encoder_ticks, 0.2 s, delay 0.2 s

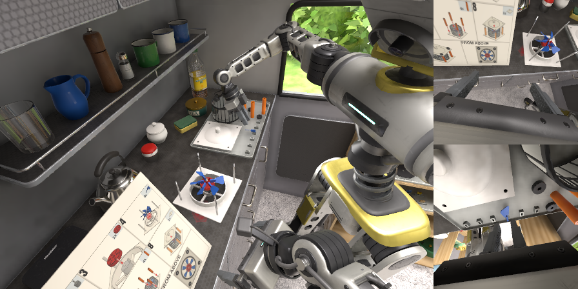R joints 90 99 -111 108 101 -90 38, 208 -439 934, -39 24 -89, -51 -86 -1, 22. L joints 80 62 -96 136 53 -49 37, 389 106 1002, 43 -47 -77, -74 -67 0, 110. Torso joints 476. Base. Camera 441 306 1491, -10 -74 -66, -98 20 -8
3068,3173,780,3278,3199,1019,2481,22,2959,2749,960,3590,2655,1489,2470,110,476,0,0,2048

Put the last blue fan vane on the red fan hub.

3062,3172,777,3276,3192,1026,2480,22,2959,2749,960,3590,2655,1488,2470,110,476,0,0,2048
